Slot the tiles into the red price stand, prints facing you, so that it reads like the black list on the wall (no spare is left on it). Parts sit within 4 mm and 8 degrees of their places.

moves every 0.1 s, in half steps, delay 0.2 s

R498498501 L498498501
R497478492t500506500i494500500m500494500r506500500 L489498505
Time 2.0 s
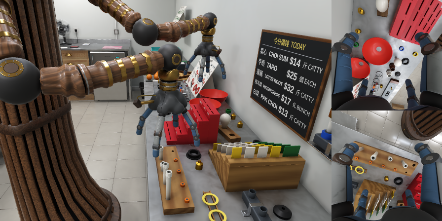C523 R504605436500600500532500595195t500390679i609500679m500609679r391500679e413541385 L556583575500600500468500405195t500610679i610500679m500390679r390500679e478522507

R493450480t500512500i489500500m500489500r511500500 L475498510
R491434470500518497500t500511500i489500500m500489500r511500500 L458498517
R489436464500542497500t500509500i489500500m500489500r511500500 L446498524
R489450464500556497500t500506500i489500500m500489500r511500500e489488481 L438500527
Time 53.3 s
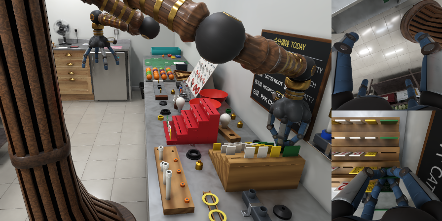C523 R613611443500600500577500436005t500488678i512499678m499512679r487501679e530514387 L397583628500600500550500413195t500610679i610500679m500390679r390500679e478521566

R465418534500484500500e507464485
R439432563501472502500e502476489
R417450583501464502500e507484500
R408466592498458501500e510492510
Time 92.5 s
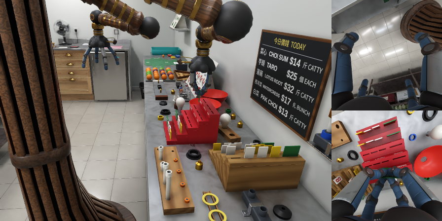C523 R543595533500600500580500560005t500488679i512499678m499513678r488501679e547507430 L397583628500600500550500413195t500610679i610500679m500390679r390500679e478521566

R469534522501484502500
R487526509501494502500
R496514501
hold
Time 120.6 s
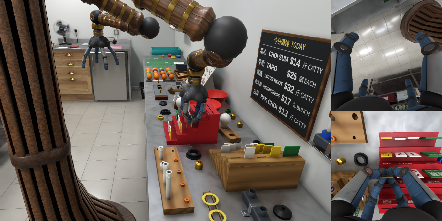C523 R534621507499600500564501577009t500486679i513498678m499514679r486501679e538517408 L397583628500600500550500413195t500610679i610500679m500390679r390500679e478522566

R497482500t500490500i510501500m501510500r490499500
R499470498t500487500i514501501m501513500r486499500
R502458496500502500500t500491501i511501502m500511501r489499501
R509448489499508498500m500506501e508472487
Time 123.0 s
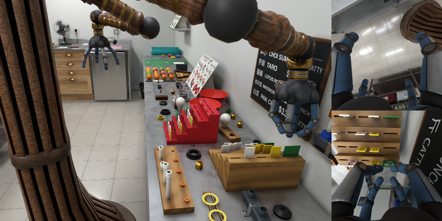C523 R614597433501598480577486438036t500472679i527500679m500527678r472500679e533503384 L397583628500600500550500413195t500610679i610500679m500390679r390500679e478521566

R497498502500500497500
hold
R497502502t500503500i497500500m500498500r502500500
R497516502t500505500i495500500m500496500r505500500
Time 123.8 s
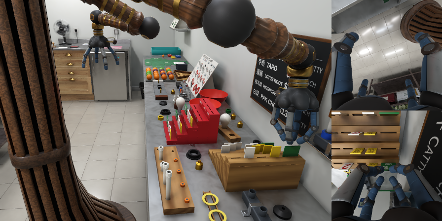C523 R614604432502598479577485438027t500477679i523500679m500524679r476500679e533505385 L397583628500600500550500413195t500610679i610500679m500390679r390500679e478522566

R496526498507500500500t500505500i494500500m500495500r505500500
R496512498509500499500t500505500i494500500m500495500r505500500
R497502500509500499500t500505500i494500500m500495500r506500500
R498498501509500499500t500505500i494500499m500495500r500500499
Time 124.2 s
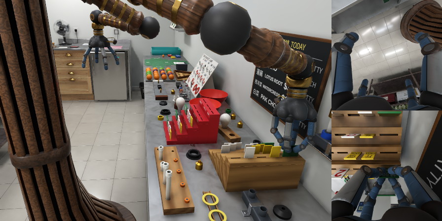C523 R615611432501599483577488437017t500483679i517500679m500520679r481500679e532509387 L397583628500600500550500413195t500610679i610500679m500390679r390500679e478521566

R497498502507500500500t500505500i493500499m500495500r499500499
Rt500502498i496500497m501497498r506500497
Rt500506496i490500494m501490494r514499494
R496494501t500510493i484500489m501484490r519499491
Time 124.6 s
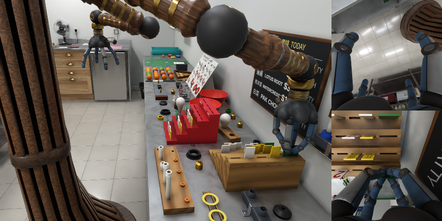C523 R615611432502599489577491437009t500488680i512500680m499516680r482501679e530511385 L397583628500600500550500413195t500610679i610500679m500390679r390500679e478521566

R497488502t500511493i482500488m501482489r519498489
R497478502i482500489m502484490r517498490
R496470501t500509495i485500492m502488493r514497493
R496452501t500507496i489500494m503491495r511497495
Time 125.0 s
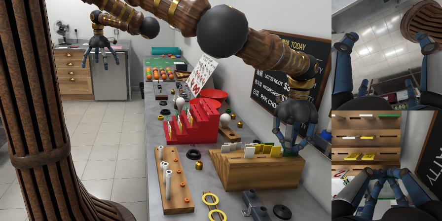C523 R615610432502599489577491437005t500489678i511500678m498514678r486501678e530510384 L397583628500600500550500413195t500610679i610500679m500390679r390500679e478521566

R497436502i488500493e509468491
R495424506501498502500r511497494e513458491
R487424516501494502500t500509495i486501492m503489494r513497493
R468430545501482502500i487501492m504490494r512496493
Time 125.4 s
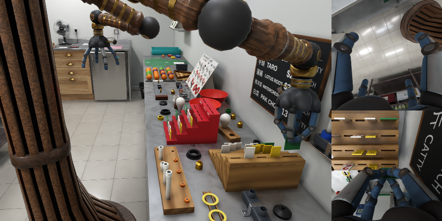C523 R614599433502599489577491437006t500488678i511500679m499514678r486501679e530506381 L397583628500600500550500413195t500610679i610500679m500390679r390500679e478521566

R448442576501470502500t500510494i485501491m504488493r514496492e508478501
R436458597503462500500t500511493i484501490m504487492r515496491e512484511
R430470606503458500500t500512493i483501490m504486492r516496491e517492520
R428480607502456503500e521496529
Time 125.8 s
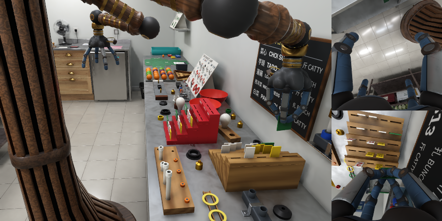C523 R607586445503599490587492450006t500489678i511500679m499514678r487501679e531499378 L397582628500600500550500413195t500610679i610500679m500390679r390500679e478521566

R428488607502456503500r516495491e524500537
R430492608502456503500e526502543
R428494607502456503500t500510494i486501491m505489493r513495492e527504549
R428496607502456503500t500509495i488501493m505491495r511495494e529504555
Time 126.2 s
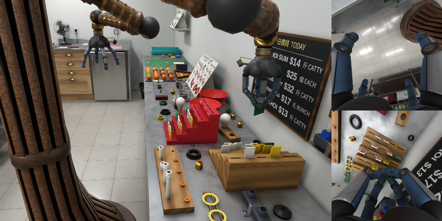C523 R592582468505600493598494482005t500489678i511500679m499514678r487501679e534498383 L397583628500600500550500413195t500610679i610500679m500390679r390500679e478521566

R427500608502458503500t500508495r510495494e529506562
R428502610502458503500e530508570
R430504608502456503500t500509495r510494495e529508575
R430508606502456503500e528508581
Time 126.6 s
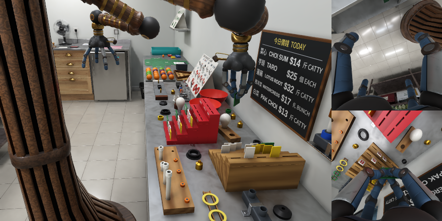C523 R576582492505600496599495514006t500488678i511500679m499514678r486501679e540498394 L397582628500600500550500413195t500610679i610500679m500390679r390500679e478521566

R428510607502458503500e526506585
R428512607502458503500t500510494m506492495e521512593
R430516606502456503500e516514596
R432522602502458503500e512514600
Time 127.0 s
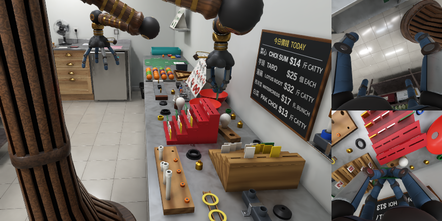C523 R561584515504600499589497546006t500488678i511500679m499514678r486501679e546499411 L397583628500600500550500413195t500610679i610500679m500390679r390500679e478522566

R436526597501462504500e506516599
R446530580500468503500t500511493i485502491m506490494r512493493e501516585
R458532559501476502500t500512492i484502490m506488493r513493492e496518564
R477530533503486500500t500513492i482501489m506487492r515493491e495516538
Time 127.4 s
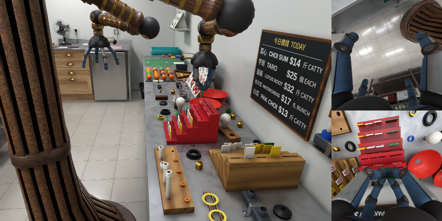C523 R547590537501600499570500571006t500488678i511500679m499514678r486501679e549502432 L397583628500600500550500413195t500610679i610500679m500390679r390500679e478521566

R489526512503494500500i484501490
R496516501
Rt500509495i489502494m506493496r509493495
hold
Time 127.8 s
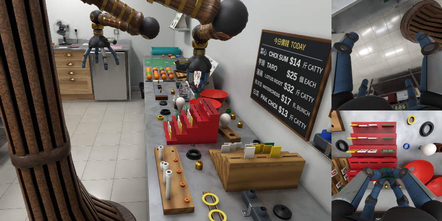C523 R543596544500600500563500577005t500489678i511500678m499514677r487501678e548505442 L397583628500600500550500413195t500610679i610500679m500390679r390500679e478522566

hold
R497514500499498498500t500510494i487502492
R497532500498498497500
R497538500498500497500
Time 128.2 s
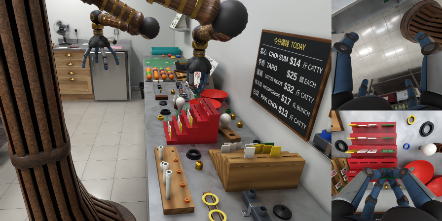C523 R543598544501600500563500578006t500488678i511500679m499514678r486501679e548506442 L397583628500600500550500413195t500610679i610500679m500390679r390500679e478521566

R499536498
R498530497
R498522497
R499518498
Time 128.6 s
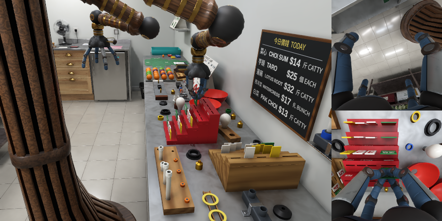C523 R543605544502600498563500578006t500489678i511500678m499514678r486501679e546510444 L397583628500600500550500413195t500610679i610500679m500390679r390500679e478521566

R497518500e498504511
R497518500
R497514500
R497510500t501510494i488502493r509493495
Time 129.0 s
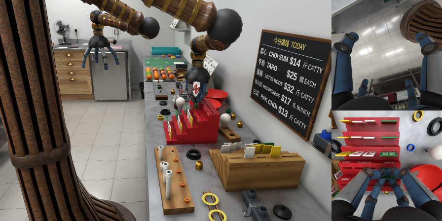C523 R543610544502600499563500578006t500489678i511500678m499514678r486501679e545512444 L397583628500600500550500413195t500610679i610500679m500390679r390500679e478521566

R499502498
hold
hold
Rt501508495i490501495m504494497r507496496
R497500500t500503499i497500499m502498499r502498499
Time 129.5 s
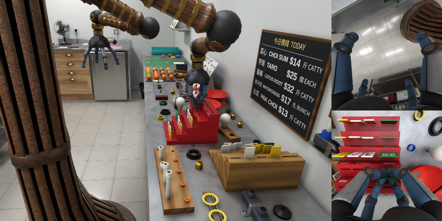C523 R543612544502600499563500578006t500489678i511500678m499514678r486501679e545513445 L397583628500600500550500413195t500610679i610500679m500390679r390500679e478521566

Rt500499500i501500500m500501500r499500500
Rt500499500i501500500m500501500r499500500
R499498498t500498500i502500500m501502500r498499500
R499494498t500498500i502500500m501503500r498499500
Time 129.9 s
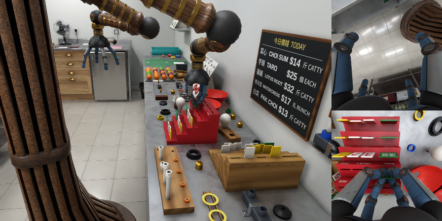C523 R543612544502600499563500578008t500487679i512499679m498515678r485502679e545513445 L397583628500600500550500413195t500610679i610500679m500390679r390500679e478521566

R499482498t500494500i508501500m501506500r494499500
R498470497t500487499i514501499m501512500r489499499
R498458494500502500500t500488500i513501500m501511501r489499500
R501452484500506500500m501507501r493499500
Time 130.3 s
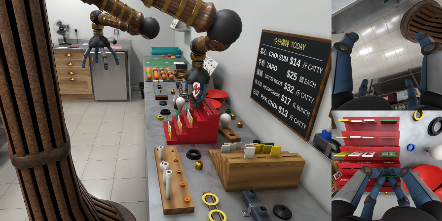C523 R543609544502600499563500578021t500480678i519500678m499521678r480501678e545512444 L397583628500600500550500413195t500610679i610500679m500390679r390500679e478521566

R512454455500516500500i504500501e508478460
R522460423498528501500e505482428
R529466396500540503500e497490402
R533472384501546502500e488496389
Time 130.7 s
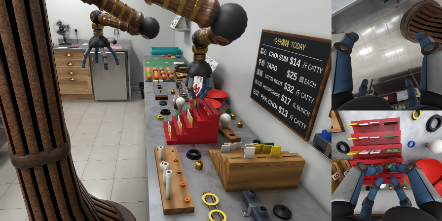C523 R545600537502600499570499572036t500472678i528500679m500528679r473500678e547508438 L397583628500600500550500413195t500610679i610500679m500390679r390500679e478521566

R534478378500546500500e479498387
R534482378498546501500e472498390
R535484380498546501500e465498395
R533488381498546501500e460498398
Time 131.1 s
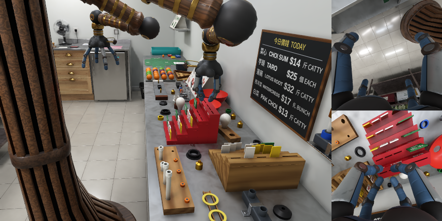C523 R552595512501600499590499544036t500472678i528500679m500528679r473500678e544507413 L397583628500600500550500413195t500610679i610500679m500390679r390500679e478522566

R533490381500548500500e456496403
R533490381500548500500
R532492379498546501500
R532496379498546501500e446498423
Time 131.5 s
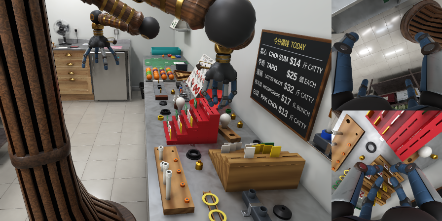C523 R562592482500600500600500505036t500472678i528500679m500528679r473500678e532506383 L397583628500600500550500413195t500610679i610500679m500390679r390500679e478521566

R533498381499546498500e445496429
R533500381499546498500e444496434
R533504381500548500500e442502443
R533506384500546500500e445504450
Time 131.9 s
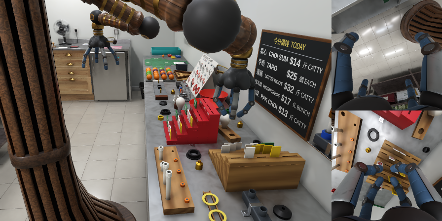C523 R569592459500600500597500474036t500472678i528500679m500528679r473500678e521506370 L397583628500600500550500413195t500610679i610500679m500390679r390500679e478521566

R528512394499540498500e455508463
R524516412499534498500e463510475
R516522442499524498500e478512489
R507524468499514498500
